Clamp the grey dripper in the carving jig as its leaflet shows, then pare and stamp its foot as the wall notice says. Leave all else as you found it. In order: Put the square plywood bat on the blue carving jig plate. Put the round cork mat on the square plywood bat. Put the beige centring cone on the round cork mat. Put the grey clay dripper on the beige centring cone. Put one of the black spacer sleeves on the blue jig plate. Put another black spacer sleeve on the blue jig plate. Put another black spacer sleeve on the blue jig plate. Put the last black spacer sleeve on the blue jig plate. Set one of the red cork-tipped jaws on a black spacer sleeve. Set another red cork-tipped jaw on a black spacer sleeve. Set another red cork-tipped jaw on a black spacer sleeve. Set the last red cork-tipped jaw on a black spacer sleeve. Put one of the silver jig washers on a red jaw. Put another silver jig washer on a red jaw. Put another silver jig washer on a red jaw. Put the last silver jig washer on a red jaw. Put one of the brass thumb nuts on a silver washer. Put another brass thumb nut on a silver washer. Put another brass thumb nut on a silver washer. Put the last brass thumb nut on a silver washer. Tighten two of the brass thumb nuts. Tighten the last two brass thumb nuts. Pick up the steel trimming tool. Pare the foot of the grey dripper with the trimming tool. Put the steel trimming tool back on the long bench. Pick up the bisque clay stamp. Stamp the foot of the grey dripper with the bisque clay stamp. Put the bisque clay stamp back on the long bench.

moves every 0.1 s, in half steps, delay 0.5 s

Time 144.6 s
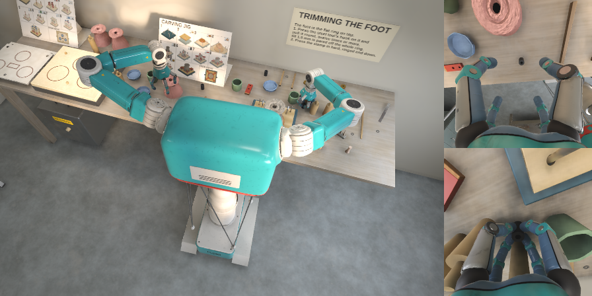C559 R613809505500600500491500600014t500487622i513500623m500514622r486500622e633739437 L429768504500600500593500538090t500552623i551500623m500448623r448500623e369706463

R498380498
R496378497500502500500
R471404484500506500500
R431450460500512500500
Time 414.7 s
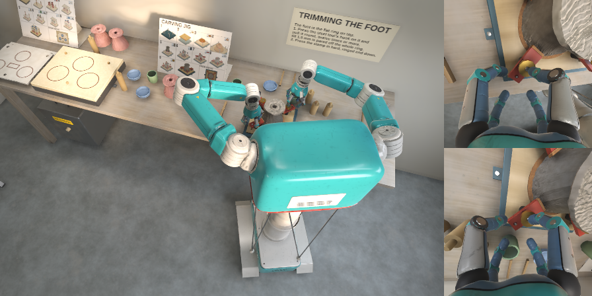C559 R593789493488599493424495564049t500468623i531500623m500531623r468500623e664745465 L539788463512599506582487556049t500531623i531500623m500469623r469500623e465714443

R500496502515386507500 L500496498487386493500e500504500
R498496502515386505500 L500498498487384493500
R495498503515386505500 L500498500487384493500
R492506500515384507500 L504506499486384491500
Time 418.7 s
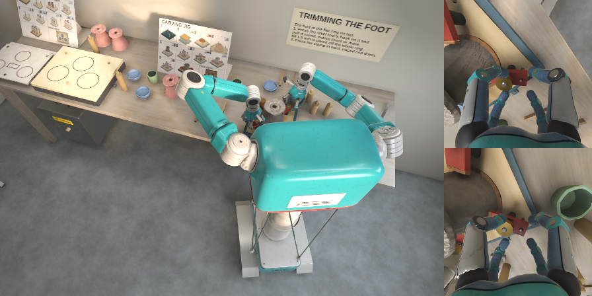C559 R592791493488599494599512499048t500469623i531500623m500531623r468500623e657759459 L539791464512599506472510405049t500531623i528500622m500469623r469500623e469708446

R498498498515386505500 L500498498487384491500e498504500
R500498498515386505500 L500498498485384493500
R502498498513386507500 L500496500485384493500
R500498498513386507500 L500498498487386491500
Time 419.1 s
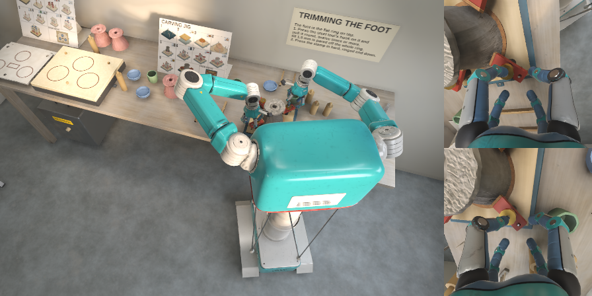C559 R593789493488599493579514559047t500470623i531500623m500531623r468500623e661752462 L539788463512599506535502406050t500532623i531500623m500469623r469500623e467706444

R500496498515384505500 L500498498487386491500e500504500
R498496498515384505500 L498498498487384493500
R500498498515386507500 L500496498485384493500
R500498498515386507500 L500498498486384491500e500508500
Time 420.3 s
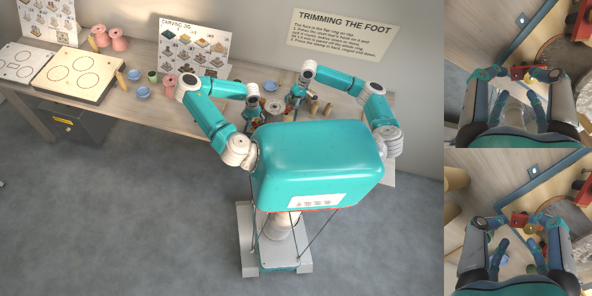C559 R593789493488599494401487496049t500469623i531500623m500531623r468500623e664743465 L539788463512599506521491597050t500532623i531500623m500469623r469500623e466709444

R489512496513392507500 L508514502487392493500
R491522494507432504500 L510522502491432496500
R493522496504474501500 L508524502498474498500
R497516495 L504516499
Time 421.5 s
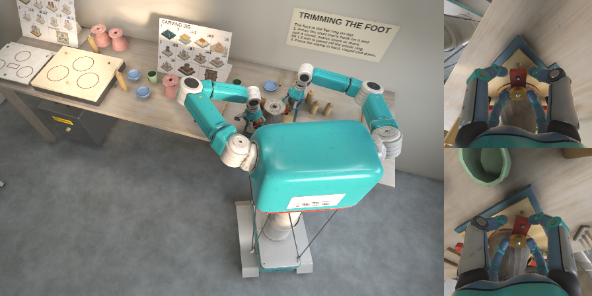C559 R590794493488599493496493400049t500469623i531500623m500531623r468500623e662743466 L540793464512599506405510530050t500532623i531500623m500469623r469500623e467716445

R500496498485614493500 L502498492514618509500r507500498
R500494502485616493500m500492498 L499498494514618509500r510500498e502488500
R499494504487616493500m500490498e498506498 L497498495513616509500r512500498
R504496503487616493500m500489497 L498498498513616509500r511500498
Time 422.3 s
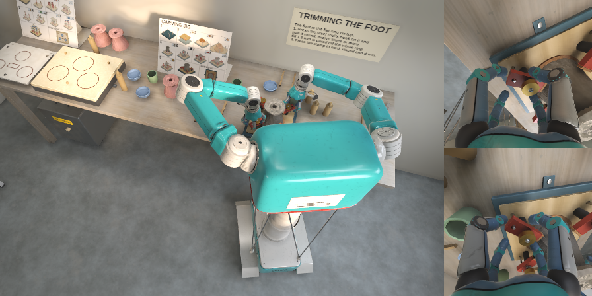C559 R591794492488599493404486477056t500469623i531500623m500538624r468500623e663748464 L540793464512599506503493600050t500532623i531500623m500469623r465500623e468713445

R500494502487616493500i495500499m500504501 L500498490513616509500t500492498e504486501
R501494504487616493500i492500498m500504501 L497498493513618509500t500490498e502490500
R501494504487616493500i489500498 L496498497515618507500t500490498r499500500
R502496502485616493500i488500498 L498498500515616507500t500493498
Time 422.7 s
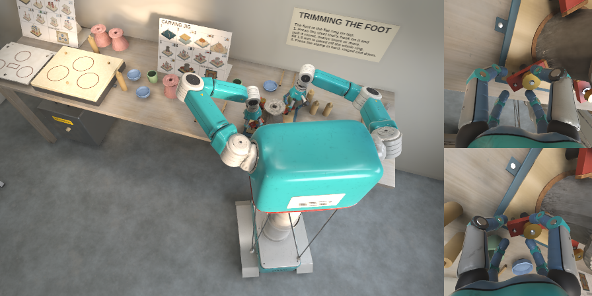C559 R592794492488599493419494558045t500469623i535500624m500527622r468500623e663750463 L540793465512599507576486563055t500537624i531500623m500469623r473500622e468711446

R500498498485616495500i491500498m500501500 L500498498514614509500t500499500e504488501
R500496498487616495500i495500499e495516495 L503496496513616509500t500503501
R500496498487614495500i502500500e498506498 L506496493513618509500
R498494502487614493500i504500501e500496500 L502496492513618507500i491500499
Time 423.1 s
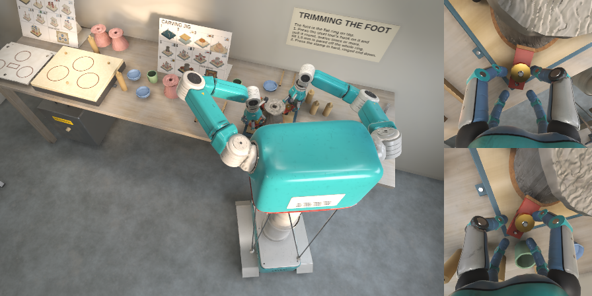C559 R591794492488599493489505599048t500469623i538500624m500530623r468500623e661753462 L540793464512599506598489482050t500532623i531500623m500469623r469500623e469709446

R499496504487616493500t500507498 L497498493513616507500i489500498
R503492507487610493500t500509498 L498496498513608509500t500501500i488500498
R505476503493570496500t500510498 L498478498509568506500i489500498
R506462501498518500500t500510498 L498462498502520500500i494500499
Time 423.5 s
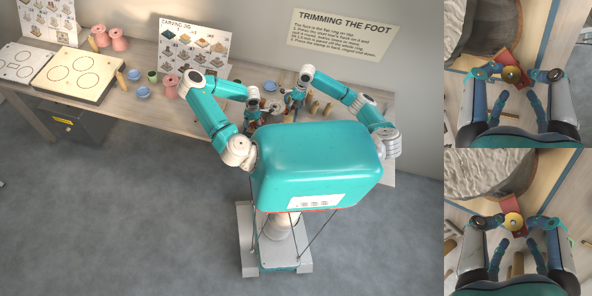C559 R592794492488599493567514573054t500464624i527500622m500531623r468500623e660758461 L540793464512599507552499414047t500529623i539500624m500469623r469500623e470707446

R506468501505458503500 L495468495495458497500i499500500
R504484501511410504500t500499500e522456515 L495484495489410494500i504500501e495490493
R504494501515390505500t500496501e524452515 L496494497487388493500e499496496
R504496499515386505500 L498496498487384493500
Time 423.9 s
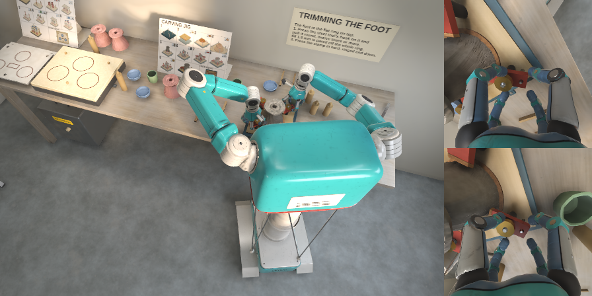C559 R591793492488599493599512500052t500466623i531500623m500531623r468500623e658759460 L540792464512599506473510404049t500531623i529500623m500469623r469500623e470705446

R501498496513384507500 L500498498485384493500
R498496498513386507500 L500498498486384491500e500502500
R500496500515386507500 L500498498487384491500
R500498498515386507500 L500496498487386493500
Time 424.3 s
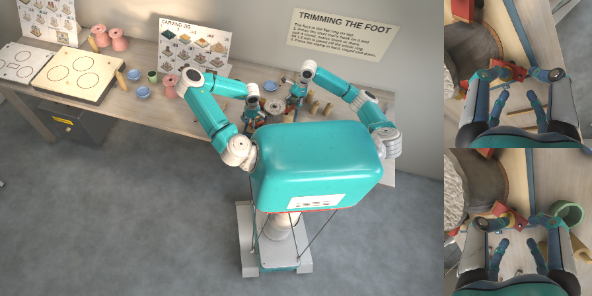C559 R592788493488599493590514541046t500472622i531500623m500531623r468500623e660754462 L539788463513599506514505401049t500532623i529500623m500469623r469500623e469703444

R501498496515384505500 L500496498487384493500e498498500
R500498498515384505500 L500498500487384491500
R500496498515386507500 L500498498487384491500
R500496498515386507500 L500498498485384493500e502502502
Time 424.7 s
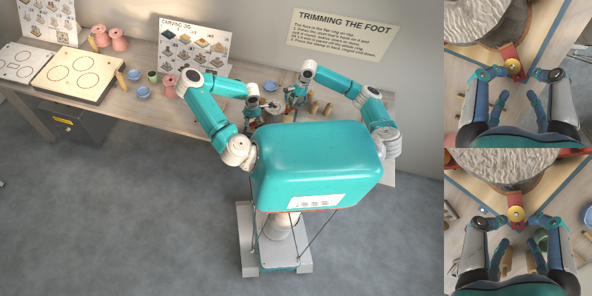C559 R592788493488599493519509598049t500469623i531500623m500531623r468500623e663748464 L539788463512599506589492455049t500532623i531500623m500469623r469500623e468703444

R500498498515386505500 L500496498485384493500
R500498498515386505500 L500496498487386493500
R500498498515386507500 L498498498487386491500e498500498
R500496500515386507500 L500498500487384491500
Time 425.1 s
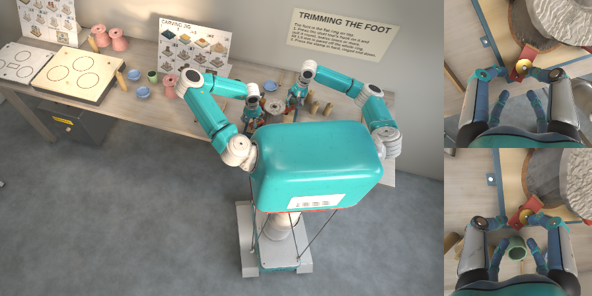C559 R593789493488599493447499585049t500469623i531500623m500531623r468500623e663746465 L539788463513599507595486527049t500532623i531500623m500469623r469500623e468704444

R500496500515386505500 L500496498485384493500
R498496502515384505500 L500496498485384493500
R498498502515384505500e497484504 L500498498487384491500e500502500
R495498503515386507500 L500500498487384491500
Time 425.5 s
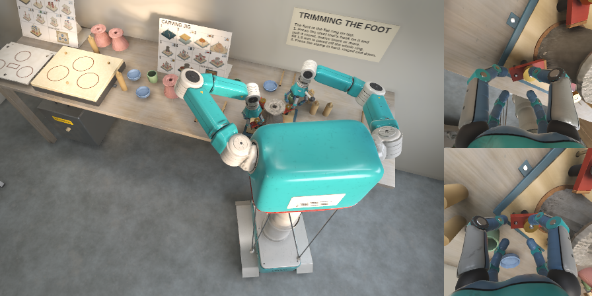C559 R593789493488599494402489517049t500469623i531500623m500531623r468500623e664744465 L539788463512599506542489590049t500532623i531500623m500469623r469500623e468705444

R494504501515386507500 L504506501485386493500e503504505
R491514496513394505500e492512498 L507514504485392493500
R491522494509432504500e493520496 L509520504493432496500
R493526494 L508524500498474498500
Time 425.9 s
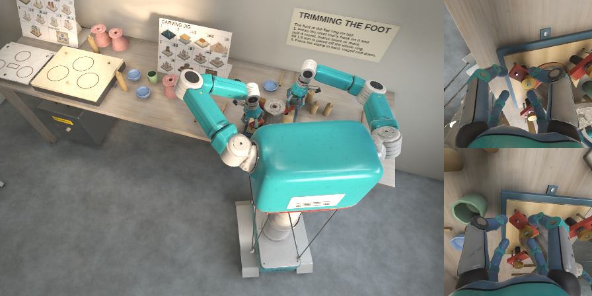C559 R592789493488599494431487429049t500469623i531500623m500531623r468500623e664741466 L539788463512599507449501586049t500532623i531500623m500469623r469500623e468705444

R497516495500496500500 L504516499500496500500
hold
hold
hold
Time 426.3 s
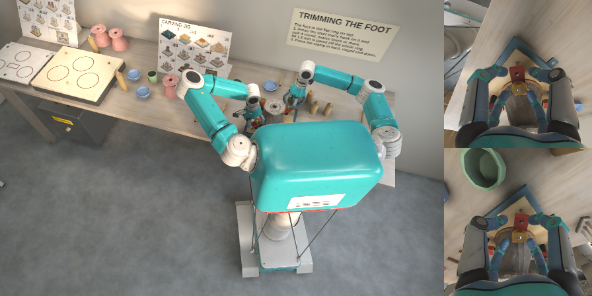C559 R591792493487599494494493400049t500469623i531500623m500531623r468500623e663742466 L540791464512599506406510532049t500532623i531500623m500469623r469500623e469707445

R505496497495546497500 L496498497505544503500
R507496497489594496500 L495498497511586504500
R507498495487614493500 L497498495513604507500
R503496496487614493500 L499496494513606507500e502490498
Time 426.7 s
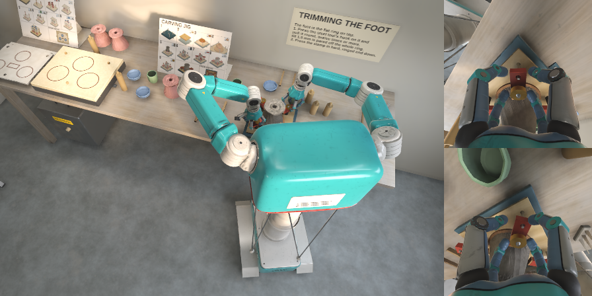C559 R590794493488599493496493400049t500469623i531500623m500531623r468500623e662744465 L540793464512599506405510530049t500532623i531500623m500469623r469500623e470709446

R500496498487614495500 L502498492511608508500r506500499
R500496502487616495500m500493499 L499498494511608508500r510500499
R502494502485618493500m500490498 L499498496513608509500r512500498e502490500
R502496502485616493500m500488498 L498498498513606507500r512500498
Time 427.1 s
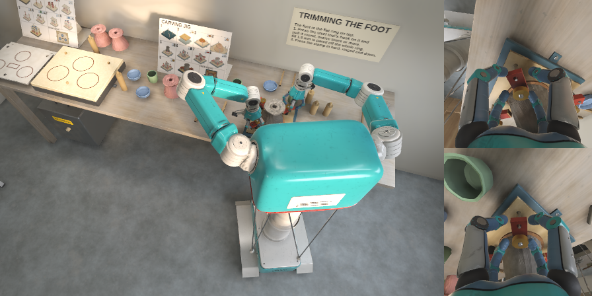C559 R591794492488599493445488417053t500469623i531500623m500535624r468500623e663745465 L540793465512599507430503572049t500532623i531500623m500469623r463500624e469709446

R504498503485614493500m500488498e497506495 L500498498513606507500r510500498
R500498500485614493500 L500496498513606507500
R498496498485616495500m500497499 L501496496513606507500r498500500
R498496498487616495500m500503500 L501500494513606507500r496500501
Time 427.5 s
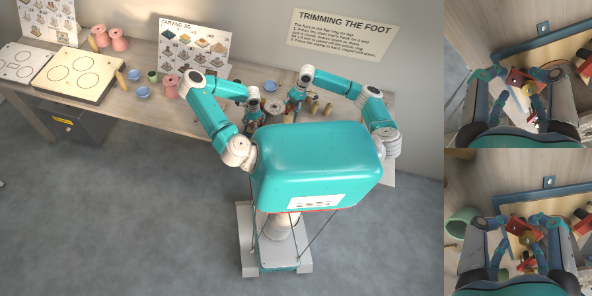C559 R591794492487599494402487487055t500469623i531500623m500538624r468500623e663749464 L540793464512599506502493600049t500532623i531500623m500469623r465500624e470707446

R500494502487616493500m500504501 L502498492513608507500t500494499r495500501e508494502
R501494504487616493500i492500499m500504501 L498498491511608508500t500491498e508492502
R502496502487616493500i490500498 L497498493513606509500t500490498e506494501
R502498500485616493500i489500498 L499498496513598507500t500489498
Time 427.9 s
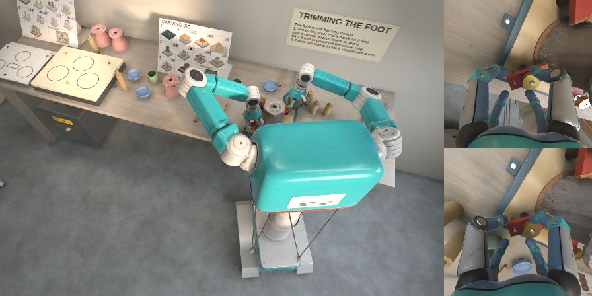C559 R591794492488599493425496566045t500469623i536500624m500527622r468500623e662751463 L540793465512599507571486569054t500537624i531500623m500469623r473500622e471706446

R500498500485616495500i491500498 L507494504508560502500t500492498
R500498498487614495500i497500499e495518495 L518494510502516498500t500495499
R500496500487614495500i502500501e502500502 L524494511503494496500t500501500
R497496504487616495500 L520496510503492496500t500503501
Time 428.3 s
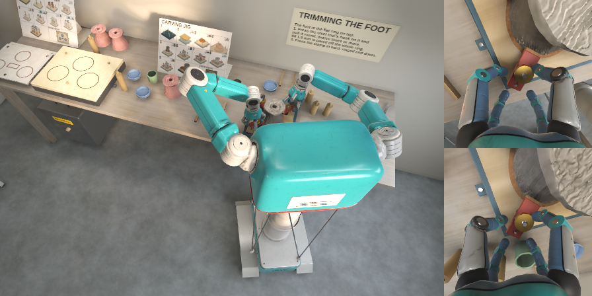C559 R591794492488599494499506600048t500469623i535500624m500531623r468500623e660755462 L540793464512599506599488498052t500534623i531500623m500469623r469500623e472704446

R496494507487618493500t500505499i503500501 L511496506502494498500t500504501
R500496508487604493500t500509498e491512494 Lt500503501
R498496500496532499500t500510498
R493494493507456506500t500508498
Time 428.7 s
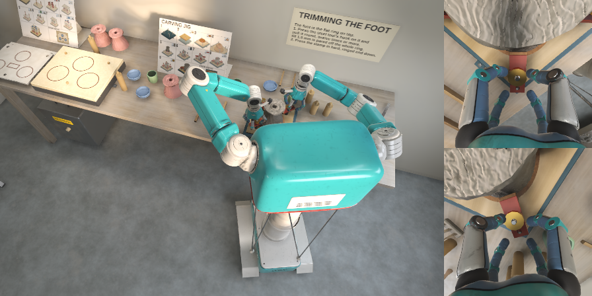C559 R592794491488599493566513574052t500465624i528500622m500531623r468500623e659758461 L543793465514599507596489473045t500527622i531500623m500469623r469500623e473704447

R489494492511418506500t500508498
R490494490511408506500 L500498498
R492496490511406506500
R490496490513406509500
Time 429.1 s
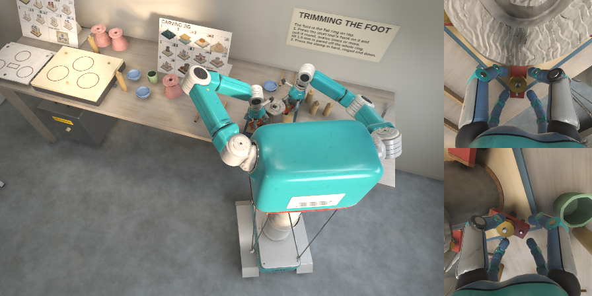C559 R591794492487599493598513511052t500466623i531500623m500531623r468500623e658759460 L545792466515599509596488476049t500531623i531500623m500469623r469500623e475704448

R489496492513408509500
R491496494511414506500t500498501
R495496497507446504500t500496501
Rt500495501
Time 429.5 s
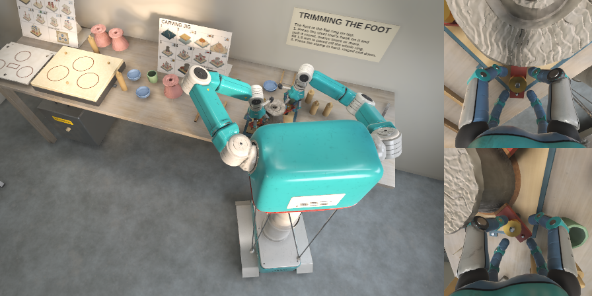C559 R588793491486599492572516567046t500471622i531500623m500531623r468500623e658757461 L545792466515599509596488476049t500531623i531500623m500469623r469500623e475705448

hold
R500498498500500500500
hold
R500498498500498500500t500503500i496500500m500496500r503500500 L500498498500498500500t500496500i496500500m500504500r504500500
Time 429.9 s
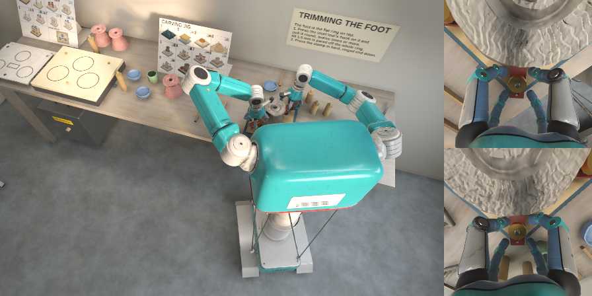C559 R587793490486599491526512596045t500472622i531500623m500531623r468500623e658755462 L545792466515599509596488476049t500531623i531500623m500469623r469500623e475705448

R501498496500486500500t500511500i488500500m500488500r511500500 L500498500500488500500t500488500i488500500m500512500r512500500
R501498496500474500500i488500500 L500498500500474500500t500488500i488500500
R500498498500468500500t500511500i488500500m500488500r511500500 L500498500500468500500t500488500i488500500m500512500r512500500e505498503
R500496500500470500500t500505500i494500500m500495500r510500500 L501498496500470498500t500499498i497500498m500504498r503500498
R500496498500482500500t500502500i494500500m500497500r505500500 L501498494500480498500t500491494i487500492m500517491r515500491
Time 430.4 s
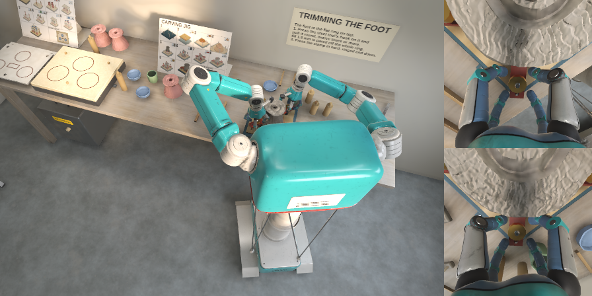C559 R587793490485599491522512597048t500469623i531500623m500531623r469500623e658754462 L545792466515599509597488477048t500530623i531500623m500469623r469500623e475705448

Rt500504498i492500497m500493497r506500498 Lt500486491i480500487m500520488r522500487
R498498498500498500500t500514493i479500488m500479489r518500490 Lm500518490r520500489
Rt500522488i469500479m500469480r529500481 Lt500484492i478500487m500519490r521500488
Rt500523486i467500476m500468477r531500478 Lt500483490i476500485m500522487r524500485
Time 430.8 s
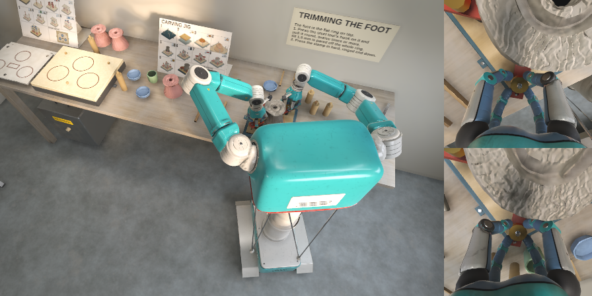C559 R587793490487598488504512599027t500479623i520500624m500520624r479500623e657753463 L545792467513599511599488494029t500520624i519500624m500478624r478500624e475704448

R500496498500504500500t500523486m500468477r531500478 L500494498500504500500t500481488i473500482m500525485r527500483
R500494498500522500500i467500477m500468478 L500494498500524500500
R501494496500544500500r530500479 L498494498502546500500
R501494496500556502500t500520488i470500480m500471481r527500482 L498494498502556500500r526501483
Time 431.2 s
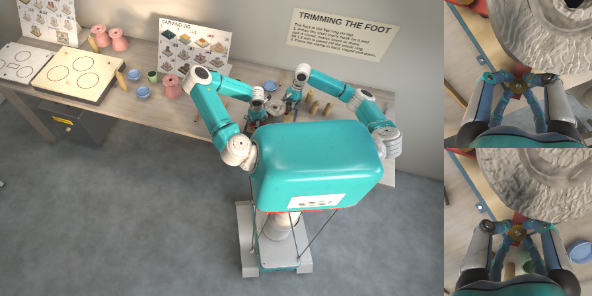C559 R587793490488598487499513599024t500481623i518500623m500518623r481500623e657753463 L545793467513598512599487500023t500519622i518500621m500482621r481500621e475705449

R501494496500560502500t500521488i469500478m500470480r528500481e515510495 L498494500500560500500
R501494496500560502500t500522487i467500477m500468478r530500480 L498494500500560500500
R499494496500554500500 L498494500500556500500e498496498
R498494498500534500500 L498494498500534500500
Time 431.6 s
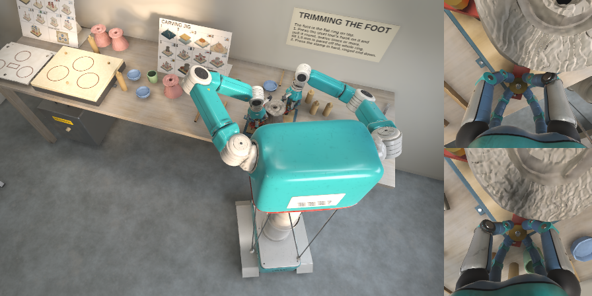C559 R587794490486599489515513598022t500482622i518500623m500517622r482500622e657754462 L545793467514598510598487484023t500518621i518500621m500482621r481500621e475705448

L498494498
hold
Li473501482m501524485r526501483
Rt500517491i474500484m500475485r523500486 Lt500485492i479501488m501519490r521501488
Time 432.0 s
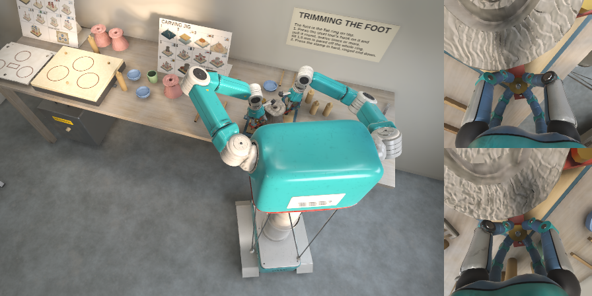C559 R587794490483598495550512586022t500482622i518500623m500517622r483500622e660756462 L545793467517598504585487449023t500518621i518500621m500482621r481500621e474706448

Rt500506497i490500496m500491496r509500496 Lt500495498i492500497m500507497r508500497
Rt500499500i501500500m500501500r499500500 Lt500501500i501500500m500499500r499500500
Rt500498500i502500500m500502500r498500500 Lt500502500i502500500m500498500r498500500
Rt500497500i503500500m500503500r498500500 Lt500503500i503500500m500497500r497500500
R501496496500502500500t500496500i504500500m500503500r497500500 Lt500503500i503500500m500496500r497500500
Rt500489500i512500500m500511500r489500500 Lt500509501i510500501m500491501r491500501
L500498498m500491502
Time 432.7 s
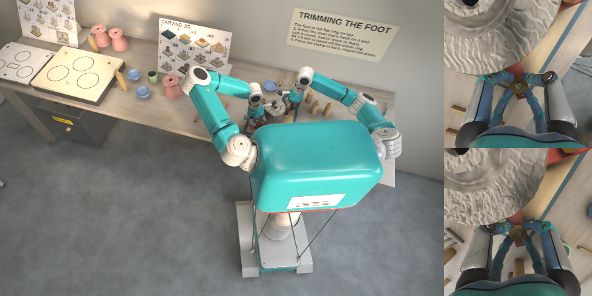C559 R587794490483599497558512581022t500482622i518500623m500518622r482500622e660757461 L545793467517598502580487441023t500519621i518500621m500482621r481500621e474705448

Rr492500501 Li508500501r493500501
Rt500496501 Lm500495501r496500501
Lt500502500
Rt500498501
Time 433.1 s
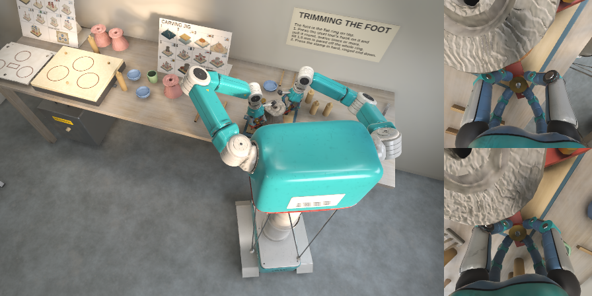C559 R586793489483599497558512580031t500478622i521500623m500522623r478500622e660757461 L544792467517598502580487441032t500523622i522500622m500478621r477500622e474705448

R500492500 L500494498i501500500r498500500
R502472500 L498476498r497500500
R506444501 L495450497r498500500
R508412502e507446518 L493420494
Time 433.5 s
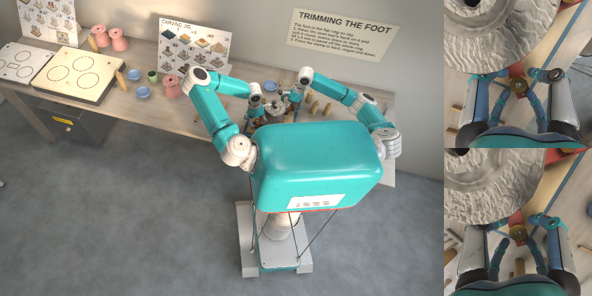C559 R587793489483599497558512580048t500469623i531500623m500531623r469500623e660757461 L544793467517598502580487441047t500530623i530500623m500470623r470500623e474705448

R510394502500496500500e509418524 L491402494500498500500
R506392493506470499500t500501500e511402525 L495396503496478501500
R498408481513440498500e507418518 L501402515490454500500
R495442474517416497500 L507434528485428501500
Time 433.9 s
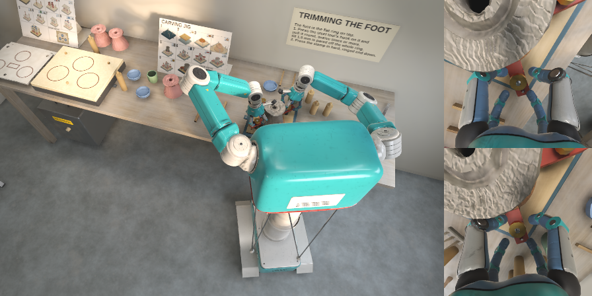C559 R587788490483598497558512580050t500468624i531500623m500531623r469500623e660755462 L544788467517598502580487441049t500532623i531500623m500469623r468500623e473702446

R494474470519402498500 L509470535481410502500
R494492470519394498500 L511490537481402502500e534484513
R494498470519392496500 L509494536483402505500e536484513
R494498470519394496500 L509496536483402505500e538486514
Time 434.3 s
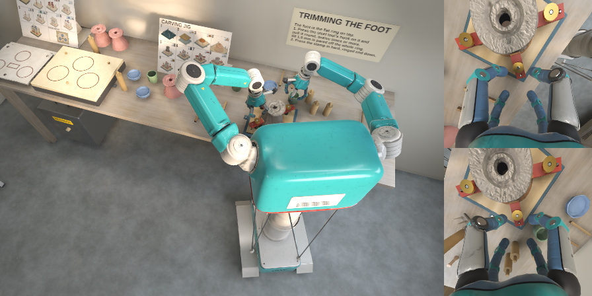C559 R588767489483599498539508592049t500468624i531500623m500531623r469500623e662737467 L543767467517599502588486455049t500532623i531500623m500469623r468500623e470691440

R492498470519394496500 L509498536483400505500
R494498470519392496500 L509498536485400505500
R494498468517392495500 L509498536484400507500
R494496468518394493500 L509498535484400507500
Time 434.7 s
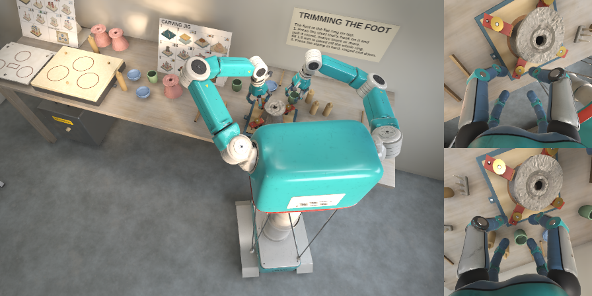C559 R587764484485599500475496597049t500469623i531500623m500531623r469500623e662734467 L545763474515599499598485515049t500532623i531500623m500469623r468500623e475688442

R492496468518394493500 L509498535486402509500e547488511
R492498468516392491500 L507496536486402509500e549488510
R494498468516392491500 L509496536488400510500
R494498470516392491500 L509498536487400512500
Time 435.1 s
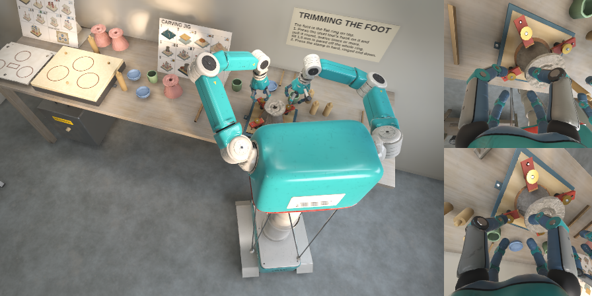C559 R585764478486599503414487549049t500469623i531500623m500531623r469500623e661733468 L547763483513599496563495578049t500532623i531500623m500469623r468500623e483686445

R494498470516392491500 L509498536487400512500
R494498470514394491500 L509500535489400512500
R492496468514394491500 L509508535489404512500
R492496468515392489500 L508536530491414513500
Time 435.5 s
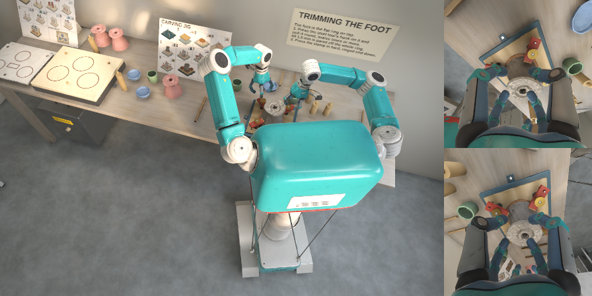C559 R584764471489599505405490472049t500469623i531500623m500531623r469500623e660731468 L549763490510599493494508600049t500532623i531500623m500469623r468500623e493684448

R494498470515392489500 L505566524492428511500
R494498470513394488500 L503582515496454507500
R492498470513394486500 L501584506499480504500
R492498468513392486500 L502570500
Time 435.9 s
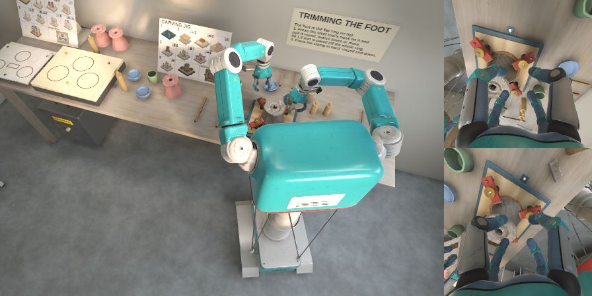C559 R582763464490599507462503407049t500469623i531500623m500531623r469500623e657728469 L551764499508599489422513562049t500532623i531500623m500469623r468500623e506686451

R494506470511394486500 L500550498
R495532473511402486500 L500526498
R495562474509416487500
R495582483506444493500
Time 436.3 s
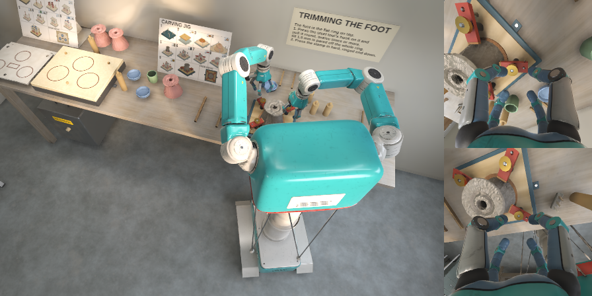C559 R581764458492599510540512409049t500469623i531500623m500531623r469500623e654726469 L552781503506599487405509529049t500532623i531500623m500469623r468500623e512696456

R498586491502474498500
R501576496500492500500
R501556496
R500530498
